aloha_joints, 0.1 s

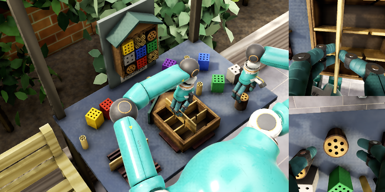R joints 126 130 -92 134 106 -90 -60, 307 -422 98, -1 0 -100, 1 100 0, 71, tips 0 -45 146, 12 43 147, -12 43 147. L joints 136 17 -78 81 -73 97 2, 397 -134 121, 1 13 -99, -1 -99 -13, 0, tips 0 10 144, 12 -7 146, -12 -7 146. Torso joints 373. Base. Camera -215 451 1222, 54 -36 -76, -61 -79 -5
[2.365, 0.293, -1.357, 1.412, -1.280, 1.689, 0.043, 0.00, 0.000, 0.010, 0.144, 0.012, -0.007, 0.146, -0.012, -0.007, 0.146, 2.196, 2.271, -1.611, 2.335, 1.842, -1.568, -1.044, 0.56, 0.000, -0.045, 0.146, 0.012, 0.043, 0.147, -0.012, 0.043, 0.147, 0.373, 0.000, 0.000, 0.000]

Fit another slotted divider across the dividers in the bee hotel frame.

[2.367, 0.292, -1.360, 1.410, -1.283, 1.689, 0.046, 0.00, 0.000, -0.011, 0.133, 0.012, 0.010, 0.138, -0.012, 0.009, 0.138, 2.196, 2.270, -1.611, 2.335, 1.842, -1.569, -1.043, 0.56, 0.000, -0.044, 0.145, 0.012, 0.043, 0.147, -0.012, 0.043, 0.147, 0.373, 0.000, 0.000, 0.000]
